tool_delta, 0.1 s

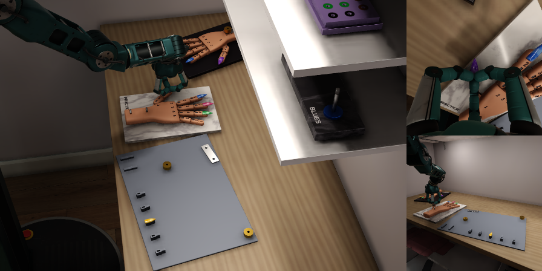R -106 1364 1520, 1 100 1, 39 0 -92, 3, tips 0 -11 133, 8 4 133, -8 5 133. Base. Camera 1389, 0 72 70, 100 0 0

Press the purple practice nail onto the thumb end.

R499502494499498500499t500499503i499500501m501499502 B500500500
